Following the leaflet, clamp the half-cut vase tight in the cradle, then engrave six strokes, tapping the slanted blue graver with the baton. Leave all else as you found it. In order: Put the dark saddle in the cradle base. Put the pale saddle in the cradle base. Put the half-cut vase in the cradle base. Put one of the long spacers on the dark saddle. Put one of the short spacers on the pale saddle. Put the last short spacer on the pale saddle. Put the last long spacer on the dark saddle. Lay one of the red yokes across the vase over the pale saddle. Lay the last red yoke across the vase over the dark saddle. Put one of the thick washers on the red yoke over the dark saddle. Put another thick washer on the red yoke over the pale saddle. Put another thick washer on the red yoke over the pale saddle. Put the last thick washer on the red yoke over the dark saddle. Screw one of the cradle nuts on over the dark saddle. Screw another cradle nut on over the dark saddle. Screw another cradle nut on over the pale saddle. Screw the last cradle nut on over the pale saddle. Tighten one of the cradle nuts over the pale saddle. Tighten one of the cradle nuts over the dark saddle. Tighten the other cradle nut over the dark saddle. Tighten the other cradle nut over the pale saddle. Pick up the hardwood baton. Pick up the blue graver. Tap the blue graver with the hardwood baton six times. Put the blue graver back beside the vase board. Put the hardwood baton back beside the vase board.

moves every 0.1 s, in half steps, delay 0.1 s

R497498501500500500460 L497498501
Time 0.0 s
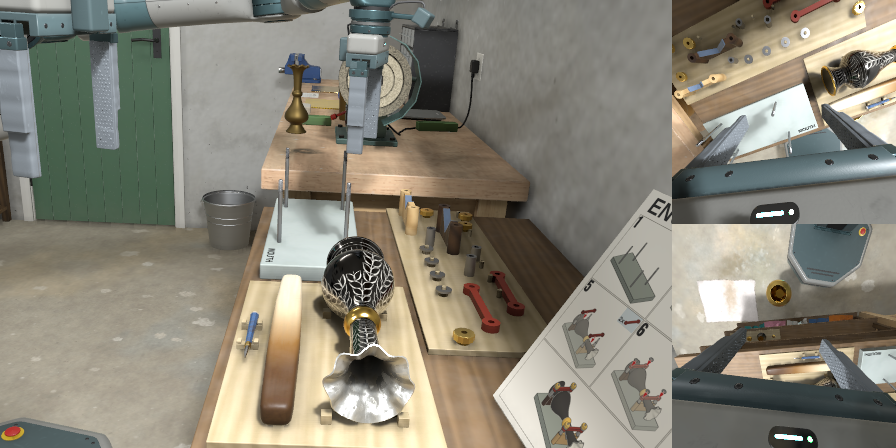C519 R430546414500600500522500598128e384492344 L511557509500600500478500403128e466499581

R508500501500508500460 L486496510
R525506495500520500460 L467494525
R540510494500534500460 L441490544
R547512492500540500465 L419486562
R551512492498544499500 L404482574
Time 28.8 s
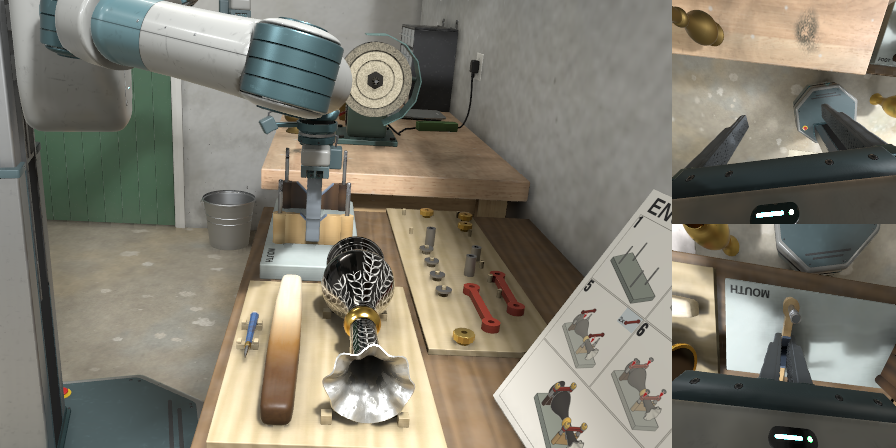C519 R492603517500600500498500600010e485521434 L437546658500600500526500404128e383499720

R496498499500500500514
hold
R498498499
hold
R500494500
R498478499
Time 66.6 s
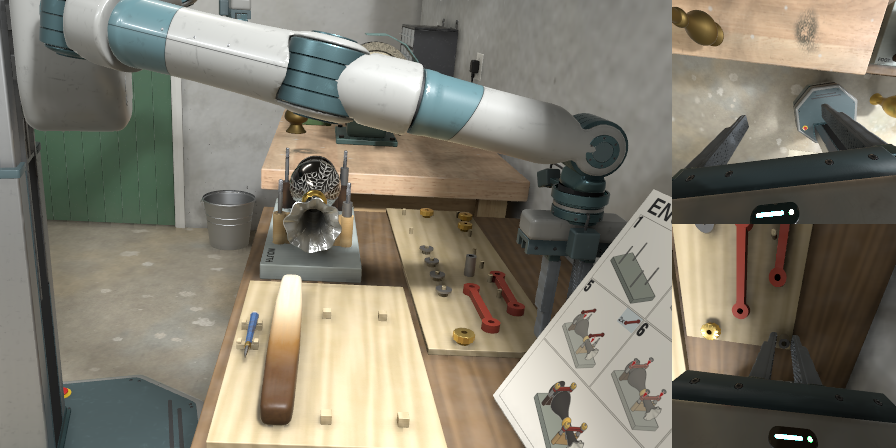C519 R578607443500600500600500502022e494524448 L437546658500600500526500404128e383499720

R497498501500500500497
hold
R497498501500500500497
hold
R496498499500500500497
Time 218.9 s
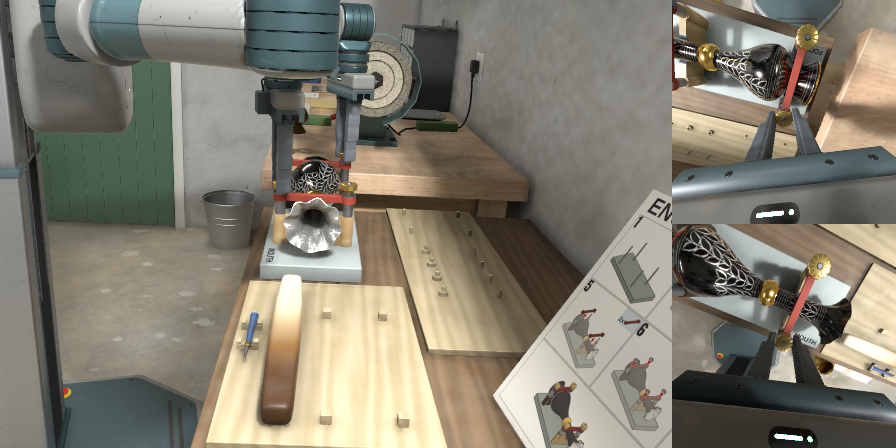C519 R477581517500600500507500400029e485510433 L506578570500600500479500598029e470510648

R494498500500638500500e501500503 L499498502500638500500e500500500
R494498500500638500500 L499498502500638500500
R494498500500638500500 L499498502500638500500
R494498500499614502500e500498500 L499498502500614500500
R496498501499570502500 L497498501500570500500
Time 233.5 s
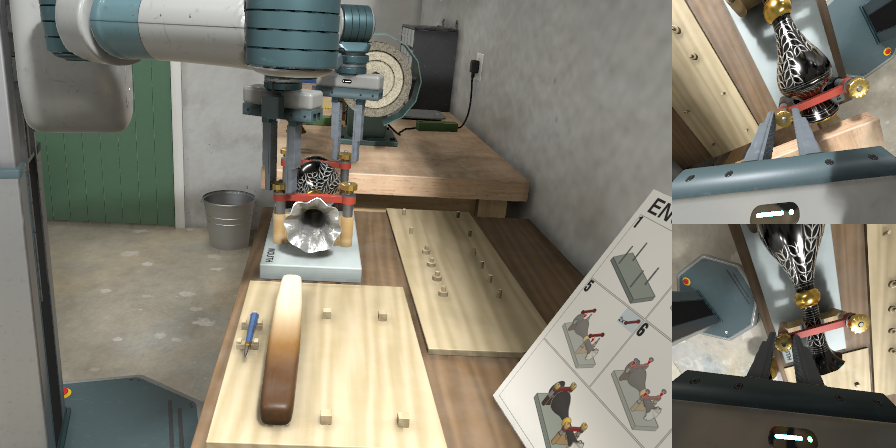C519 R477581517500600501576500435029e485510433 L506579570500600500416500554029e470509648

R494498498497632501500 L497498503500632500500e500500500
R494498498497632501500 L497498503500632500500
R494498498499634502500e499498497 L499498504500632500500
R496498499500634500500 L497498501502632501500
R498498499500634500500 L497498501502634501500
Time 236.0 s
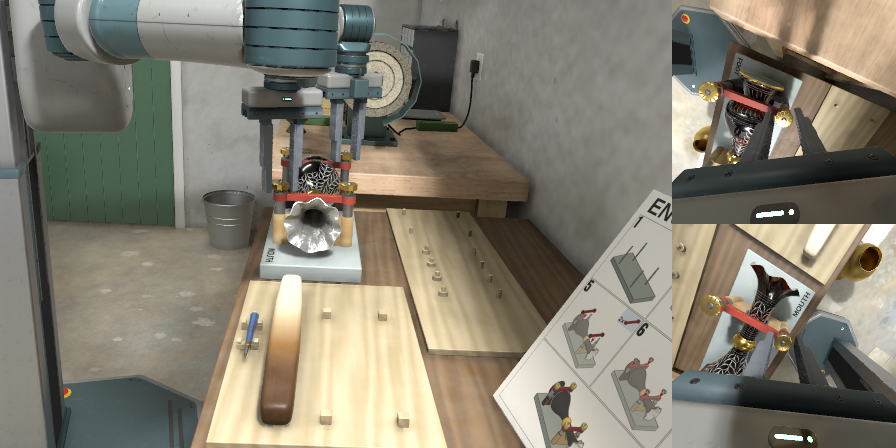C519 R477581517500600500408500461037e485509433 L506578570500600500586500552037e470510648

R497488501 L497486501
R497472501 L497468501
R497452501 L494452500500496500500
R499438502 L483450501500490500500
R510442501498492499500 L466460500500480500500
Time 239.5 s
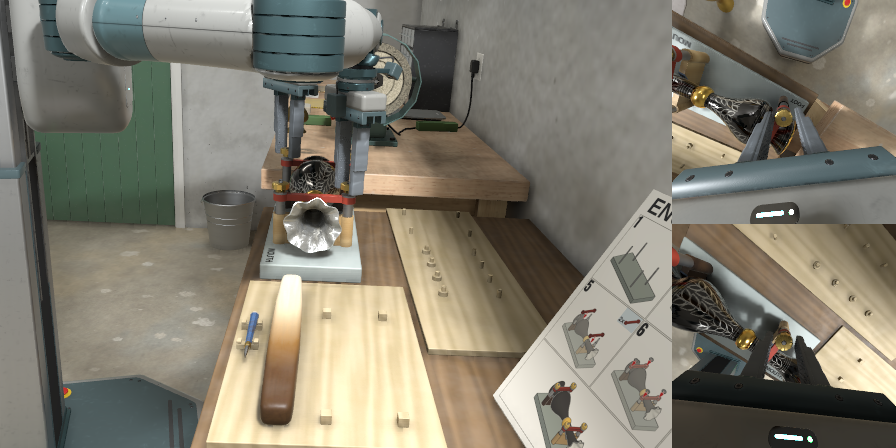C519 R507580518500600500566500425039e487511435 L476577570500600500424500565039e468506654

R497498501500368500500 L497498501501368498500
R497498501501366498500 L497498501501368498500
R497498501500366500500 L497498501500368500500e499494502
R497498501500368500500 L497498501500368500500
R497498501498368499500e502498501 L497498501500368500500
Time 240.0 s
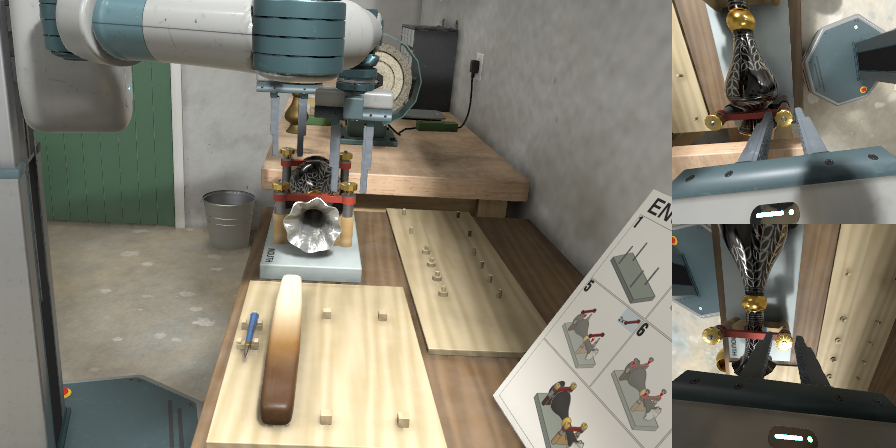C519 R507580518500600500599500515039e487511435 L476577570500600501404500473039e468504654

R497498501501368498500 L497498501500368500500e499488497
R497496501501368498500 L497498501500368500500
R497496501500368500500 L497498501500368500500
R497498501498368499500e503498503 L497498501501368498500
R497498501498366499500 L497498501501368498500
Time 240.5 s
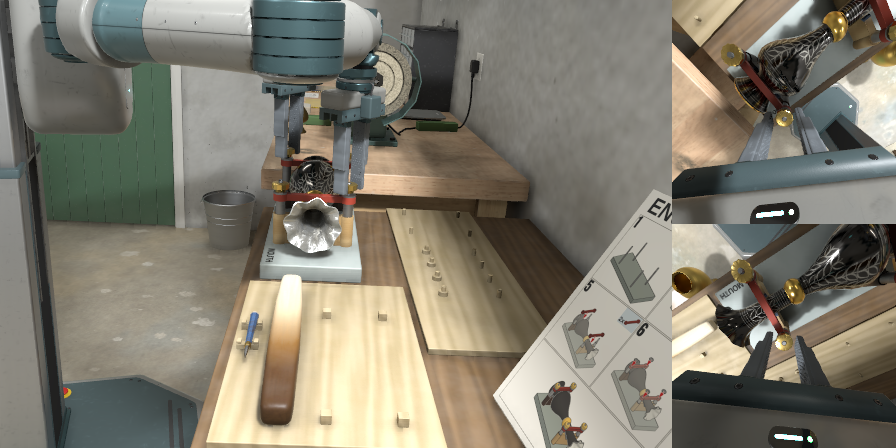C519 R507580518500600500533500594039e487511435 L476577570500600501480501402039e468502653

R497498501498366499500 L497498501499368497500
R497498501500368500500 L497498501498368499500
R497498501500368500500e503502505 L497498501498368499500
R497498501500368500500 L497498501500368500500
R497498501500368500500 L497498501500368500500
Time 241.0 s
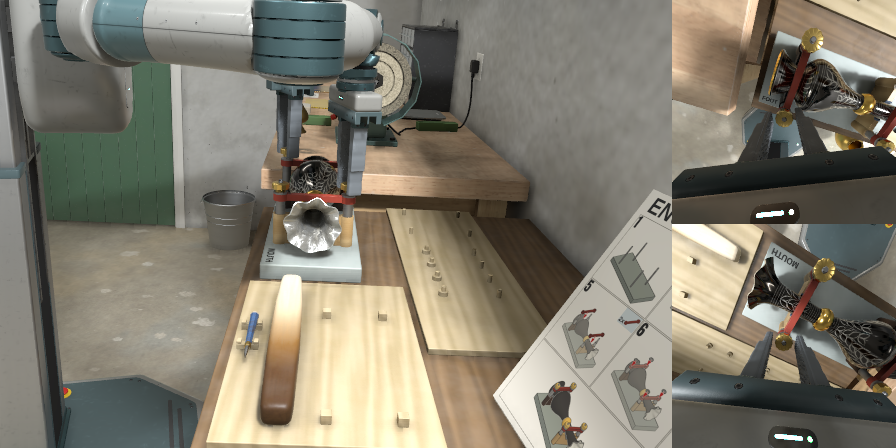C519 R507580518500600500447500585039e487511435 L476577570500600500563500422039e467500653

R497498501500374500500 L497500501500376500500e499486496
R497498501500412500500 L497498501500412500500
R497498501499454497500 L497498501500454500500
hold
R497498501500496500461 L497498501500496500461
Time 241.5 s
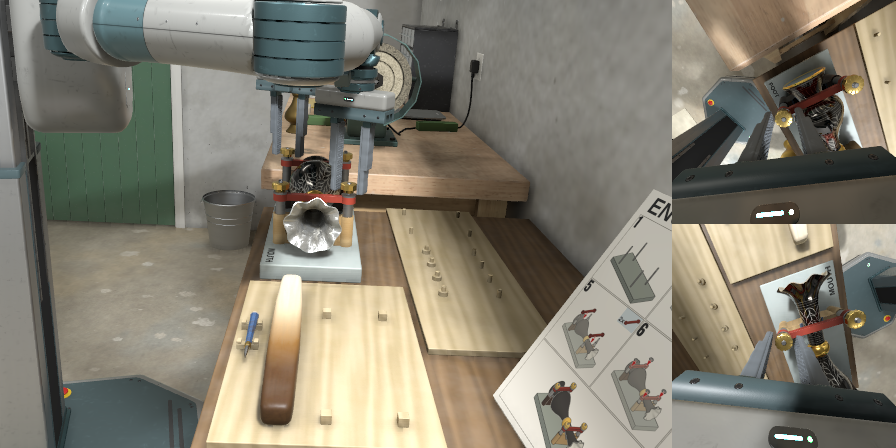C519 R507580518500600500409500541039e487512435 L476577570500600501596501470039e467497653

R497496501500500500500
hold
L497498501
R497498501500508500500 L497498501499508497500
R497498501500546500500e500494500 L497498501498546499500
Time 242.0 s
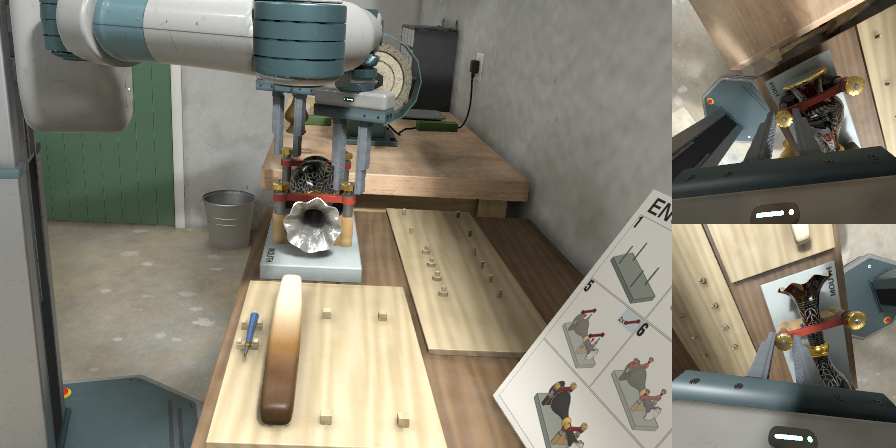C519 R507580518500600500409500542029e487512435 L476577570500600501595500470029e467497653

R497498501500590500500 L497498501500590500500
R497498501500622500500 L497498501500622500500
R497498501500634500500 L497498501500634500500
R497498501500636500500e501498503 L497498501500638500500
R497498501500638500500 L497498501500638500500
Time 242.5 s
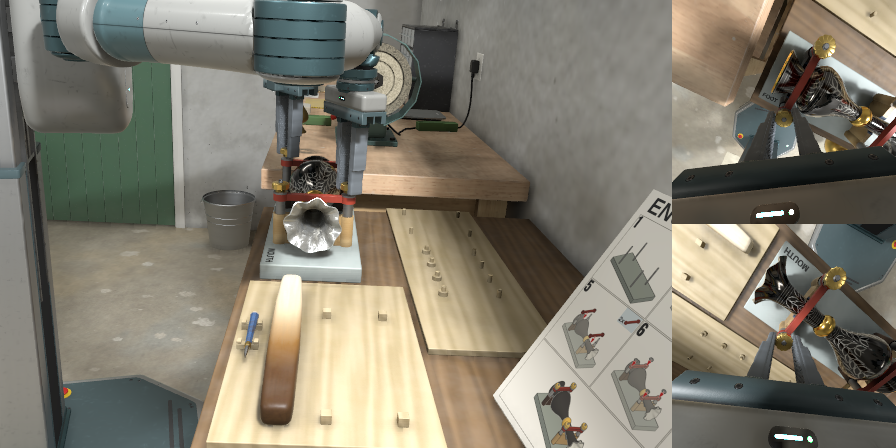C519 R507580518500600500469500595029e487511435 L476577570500600500543500410029e468500653

R497498501500638500500 L497498503500638500500e501514504
R497498501500638500500 L497498503500638500500
R497498501500638500500 L497498503500638500500
R497498501500638500500 L497498503499638502500
R497498501500638500500e500500500 L497498503499638502500e500508500
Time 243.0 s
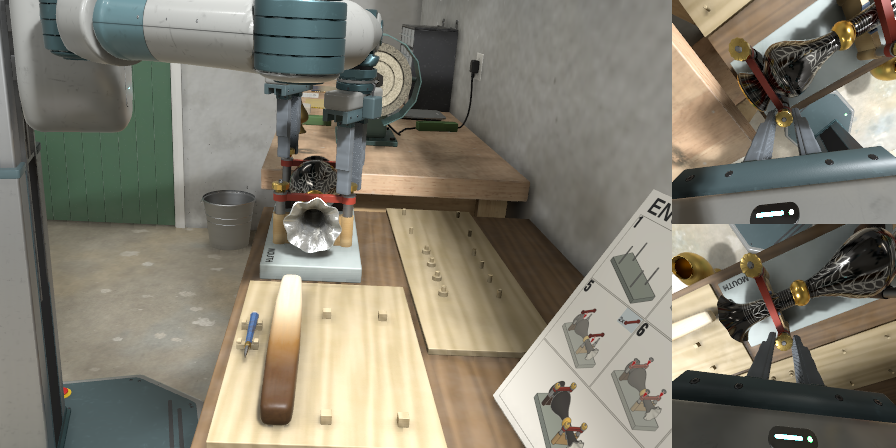C519 R507580518500600500565500576029e487511436 L476577570500600500444500417029e468503654

R497498501500638500500 L497498503500638500500
R497498501500638500500 L497498503500638500500
R497498501500638500500e501498503 L497498503500638500500
R497498501500640500500 L499500504500638500500
R497498501500640500500 L499500504500638500500
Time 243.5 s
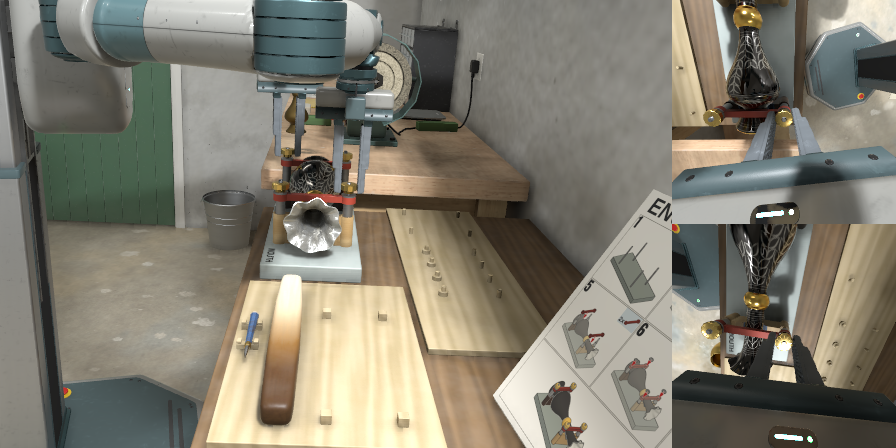C519 R507580518500600500596500472029e487511436 L476577569500600500401500515029e468505654

R497498501500638500500 L499498504500638500500e501504498
R497498501500638500500 L499498504500638500500
R497498501500638500500 L499498504500638500500
R497498501500638500500e501498503 L499498504500638500500
R497498501500638500500 L499498504500638500500
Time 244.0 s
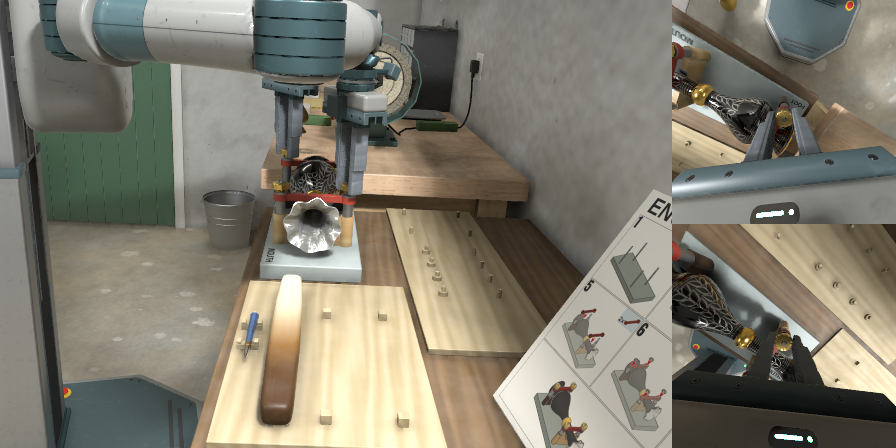C519 R507580518500600500526500403029e487511436 L476577570500600500463500593029e468507654

R497498501500638500500 L499498504500638500500
R497498501500638500500e501498503 L499498504500638500500e501504498
R497498501500638500500 L499498504500638500500
R497498501500638500500 L499500502501638498500
R497498501500638500500 L499498502500638500500
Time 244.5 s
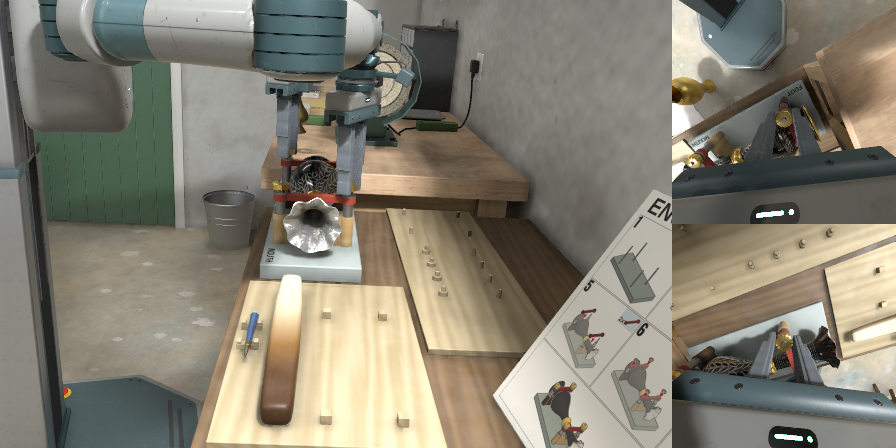C519 R507580518500600500430500428029e487511436 L476578570500600500560500580029e468508654

R497498501500638500500e501498503 L499498502500640500500
R497498501500632500500 L499498502500632500500
R497498501500594500500 L499498502500592500500
L499498502500548500500
hold
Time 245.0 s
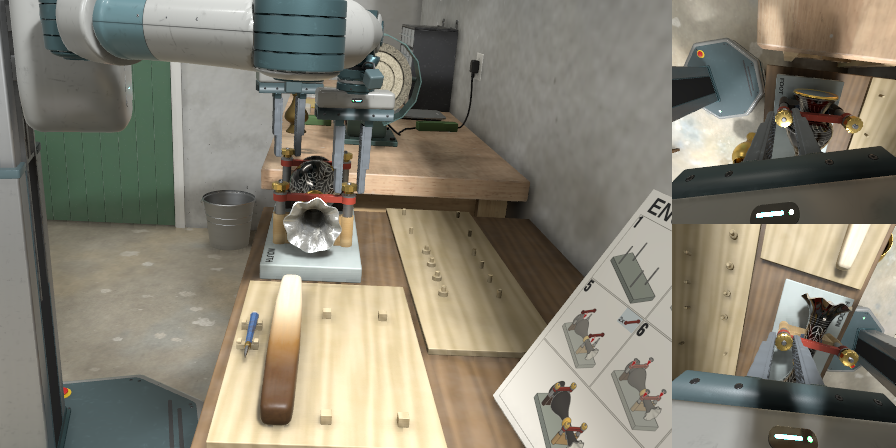C519 R507580518500600500400500491029e487511436 L476578570500600500598500521029e468509654

hold
hold
hold
R497498501501500498510 L499498502500500500510
R497498501501500498508 L499498502500500500508
L497498501500498500500
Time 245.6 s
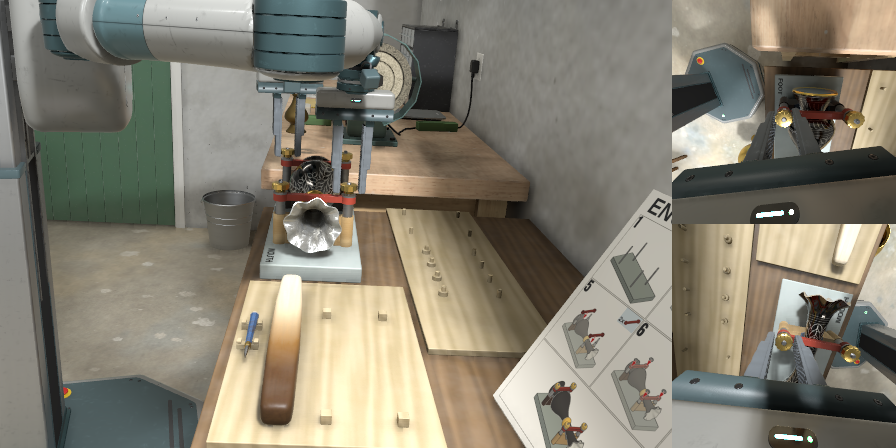C519 R507581518500600500400500492039e487511435 L476578570500600500598500519039e468509654

R497496501500468500500 L496498501500466500500
R497496501500422500500 L496498501500422500500
R497498501500386500500e503498505 L497500501501384498500e499494502
R497498501500368500500 L497500501501368498500
R497498501498364499500 L497498501501364498500
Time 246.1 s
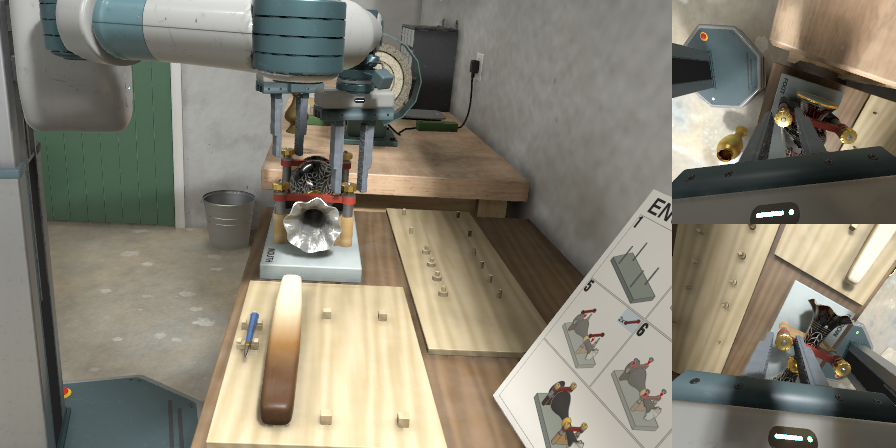C519 R507581518500600500414500449037e487511435 L476578570500600501579500561037e468508654

R497496501501362498500 L497498501498362499500
R497498501501362498500e503500503 L497498501498362499500e498492499
R497498501500362500500 L497498501500362500500
R497498501500362500500 L497498501501362498500
R497498501500362500500 L497498501501362498500
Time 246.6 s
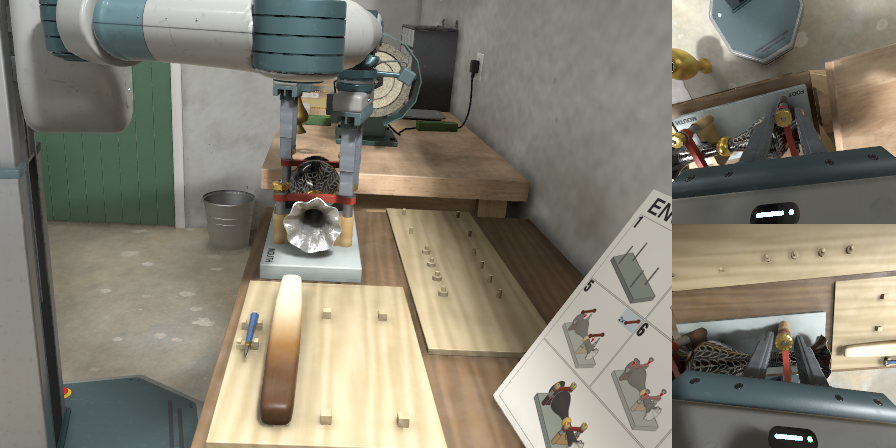C519 R507580518500600500510500400037e487511435 L476578570500600500478500598037e468507654

R497498501500362500500e501500498 L497498501501362498500
R497498501501362498500 L497498501500362500500
R497496501501362498500 L497498501500362500500
R497498501500362500500 L497500501500362500500
R497498501500362500500e503498503 L497498501500362500500e499490497
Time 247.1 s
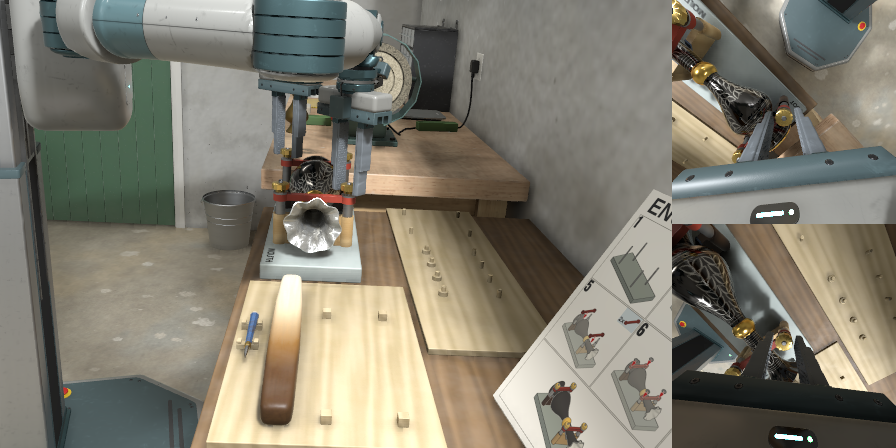C519 R507580518500600500586500448037e487511435 L476578570500600500409500541037e468506654

R497498501500362500500 L497498501500362500500
R497496501500362500500 L497498501500362500500
R497496501500362500500 L497496501501362498500
R497498501500362500500e502502501 L497498501501362498500
R497500501501362498500 L497498501500362500500
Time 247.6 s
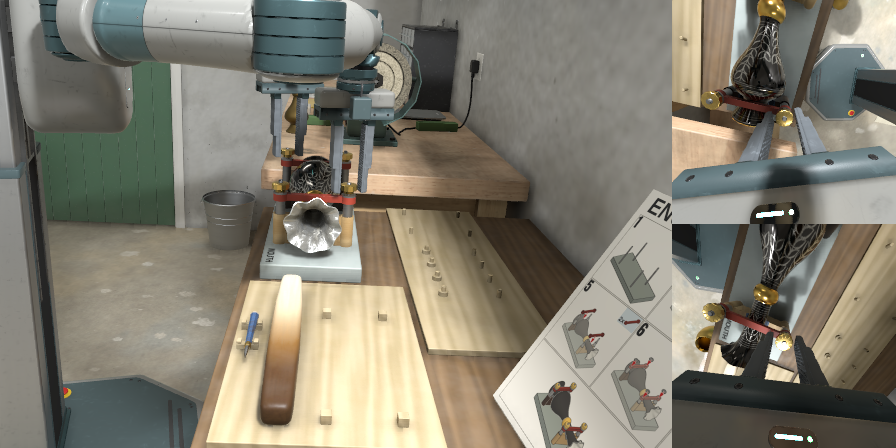C519 R507580518500600500588500547037e487511435 L476577570500600501418500443037e468503654

R497498501501362498500 L497500501500362500500
R497498501498362499500 L497500501500362500500
R497498501498362499500e503498505 L497498501500362500500e499490497
R497498501498362499500 L497498501499362497500
R497498501500362500500 L497498501499362497500
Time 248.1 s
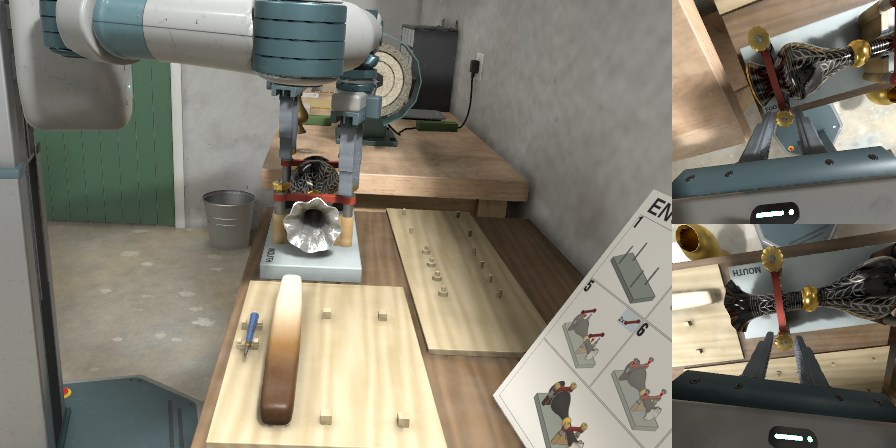C519 R507581518500600500494500600037e487511435 L476578570500600501518501402037e468501653

R497496501500362500500 L497496501501362498500
R497498501500362500500e501498503 L497498501500360500500
R498498499500362500500 L497498501500362500500e499486497
R497496501500394500500 L497500501498394499500
R497496501500440500500 L497498501498440499500
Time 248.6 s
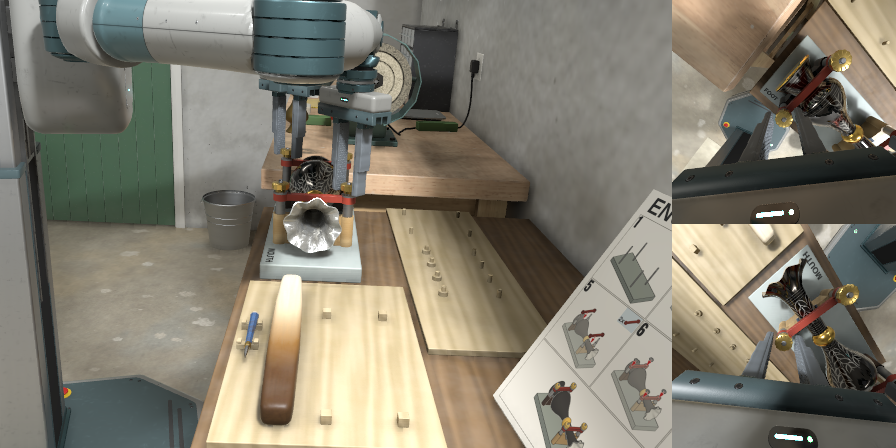C519 R507580518499600500413499550037e487511435 L477578570500600501592500461037e467498653

hold
R497498501501494498463 L497498501500494500463
hold
hold
hold
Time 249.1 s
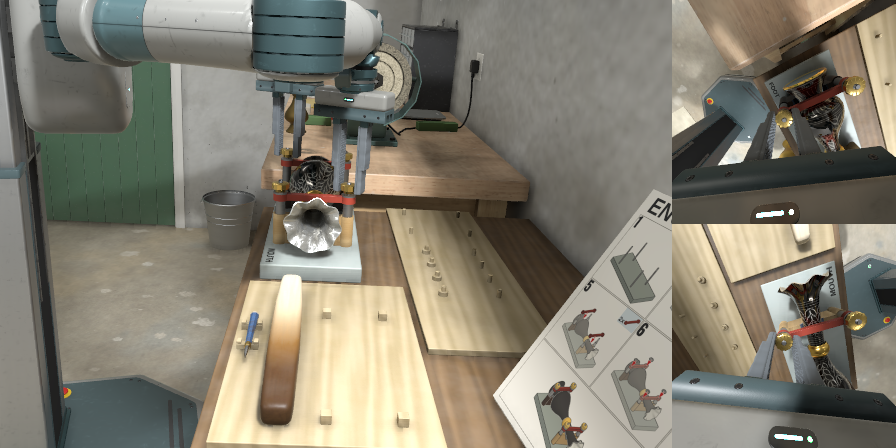C519 R507580518500600501409500541029e487511435 L476578570500600500596500471029e467498653

R497498501498502499500 L497498501500502500500
R497498501500534500500 L497498501500534500500
R497498501500578500500 L497498501500578500500
R497498501500614500500 L497498501500614500500
R497498501500632500500 L497498501500632500500
R497498501500636500500e503500503 L497498501500636500500e501512503
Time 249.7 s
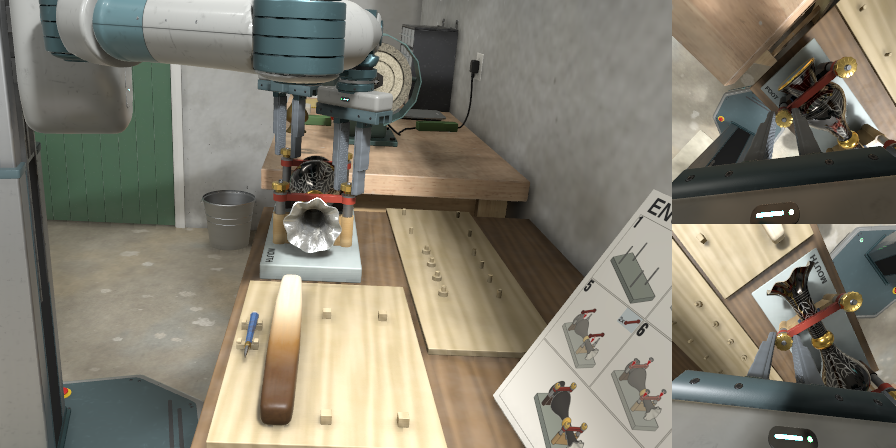C519 R507580518500600500436500577029e487512435 L476578570500600500573500431029e468500653

R497498501500638500500 L497498501500638500500
R497498501500638500500 L497498501500638500500
R497498501500638500500e501498503 L497498503500638500500
R497498501500638500500 L497498503500638500500e500508500
R497498501500638500500 L497498503500638500500
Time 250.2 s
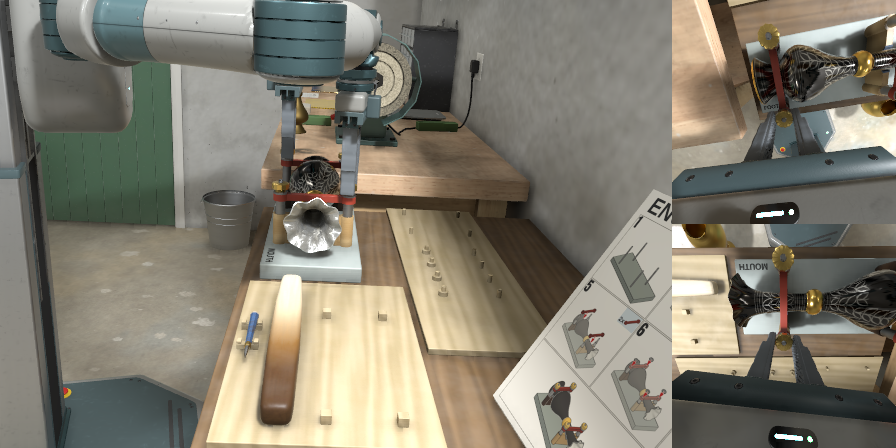C519 R507580518500600500533500594029e487511436 L477578570500600500478500402029e468503654

R497498501500638500500 L497498503500638500500
R497498501500638500500 L497498503500638500500
R497498501500638500500 L496498505502638501500
R497498501500638500500e500498500 L496498505502638501500
R497498501500640500500 L496498505502638501500e501506498
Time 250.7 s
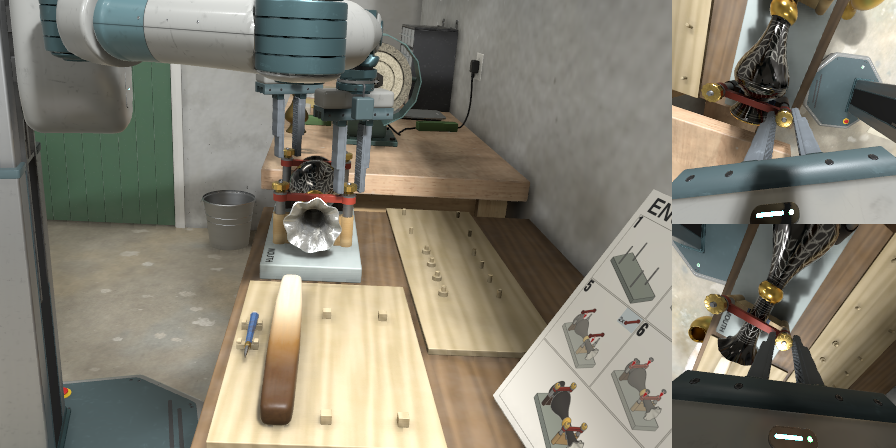C519 R507580518500600500598500520029e487511436 L476578569500600500405500468029e468505654

R497498501500640500500 L498498506502638501500
R497498501500638500500 L498498506500638500500
R497498501500638500500 L498498506500638500500
R497498501500638500500 L499498504502638501500
R497498501500638500500 L499498504502638501500e502504501
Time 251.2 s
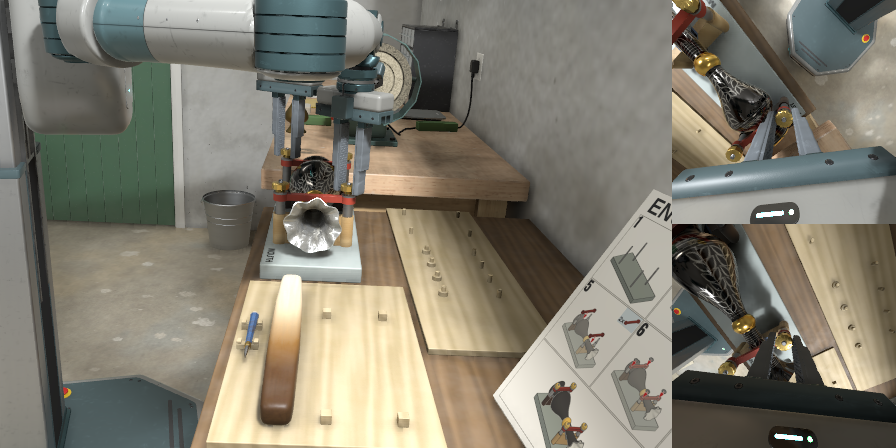C519 R507580518500600500567500426029e487511436 L476578569500600500424500565029e468507654

R497498501500638500500 L501498504500638500500
R497498501500638500500 L501498504500638500500
R497498501500638500500 L501498504500638500500
R497498501500638500500e499502497 L501498504500638500500
R497498501500638500500 L501498503500638500500
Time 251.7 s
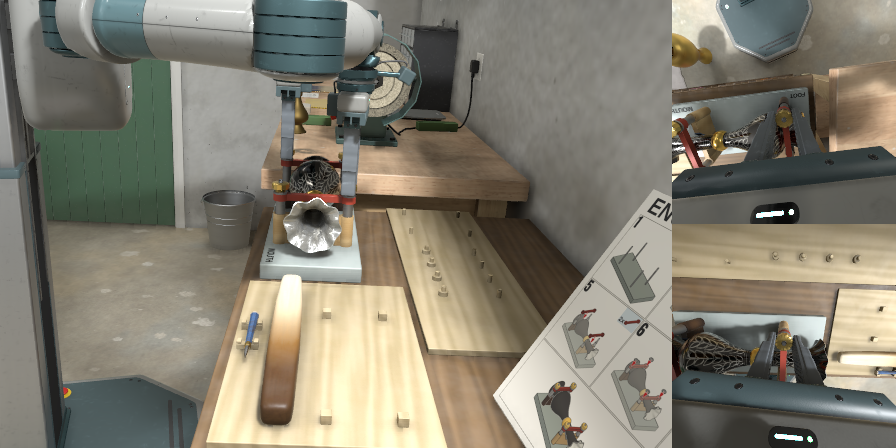C519 R507581518500600500471500404029e487511436 L476578570500600500517500598029e468508654

R497498501500638500500 L499498502500638500500
R497498501500638500500e500498500 L499498502500638500500e500500500
R497498501500638500500 L499498502498638499500
R497498501500606500500 L499498502498606499500
R497498501500562500500 L499498502500562500500
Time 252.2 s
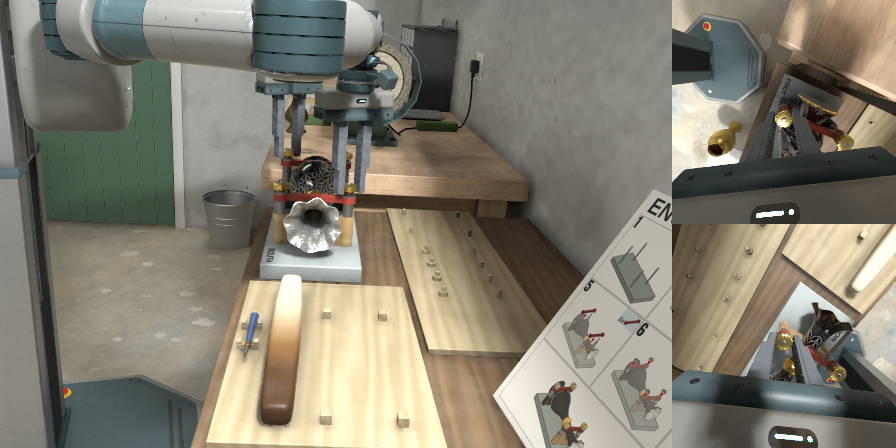C519 R507581518500600500403500475029e487511435 L476578570500600500593500536029e468509654

hold
L499498502500506500500
hold
hold
hold
R497498501500500500510 L499498502500498500510
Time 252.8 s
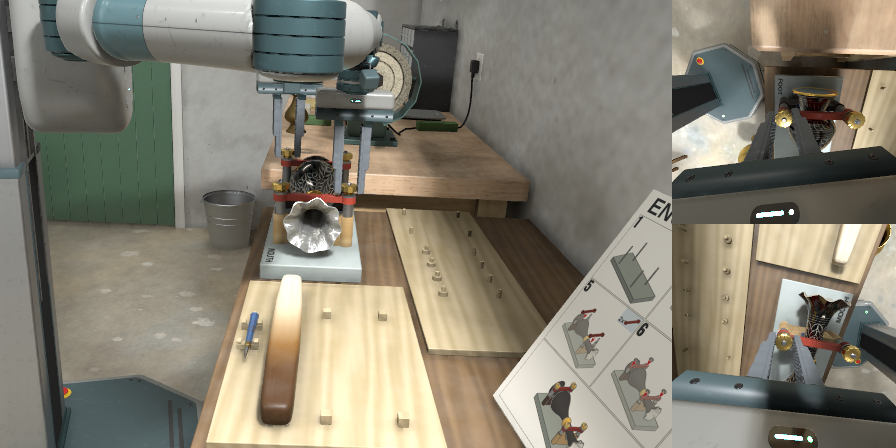C519 R507581518500600500400500493029e487511435 L476578570500600500598500519029e468509654

R497498501500500500508 L497498501500498500508
L497498501
hold
R497498501500478500500 L497498501500478500500
R497498501500436500500 L497498501500436500500
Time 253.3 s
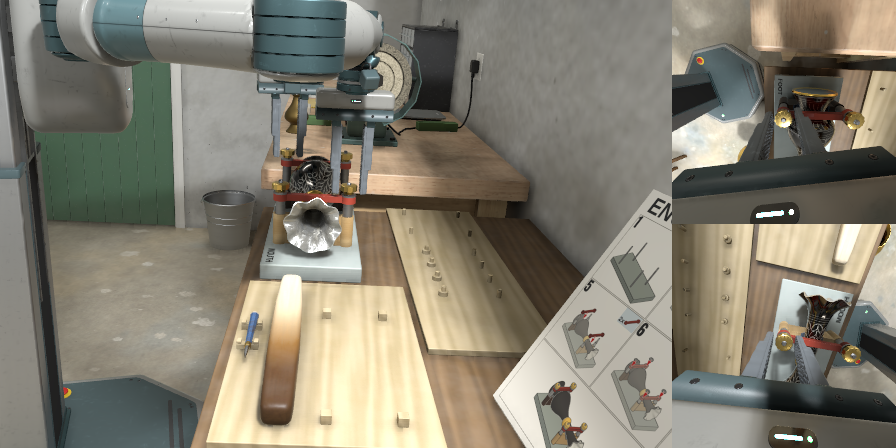C519 R507581518500600500401500490037e487511435 L476578570500600501597500522037e468509654

R497498501500396500500e503498505 L497498501500396500500
R497498501501372498500 L497498501501372498500
R497498501501364498500 L497498501501364498500
R497496501501362498500 L497498501501362498500e500494500
R497498501498362499500 L497498501501362498500
